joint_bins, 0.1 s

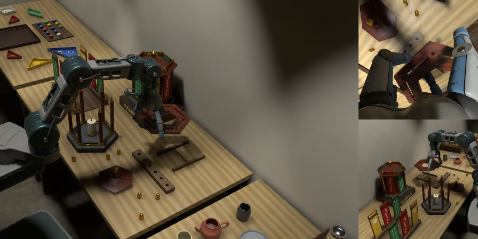R joints 60 -43 26 79 2 75 -11, 558 -275 206, 0 -1 -100, 99 -14 0, 47, tips 0 -32 156, 104 0 153, 0 34 157, -100 0 155. Torso joints 576. Base. Camera -358 -1305 1269, 58 55 -60, 72 -69 8

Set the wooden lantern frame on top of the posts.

129 121 115 139 128 130 135 52 128 128 128 126 128 129 128 128 128 129 128 128 128 128 128 128
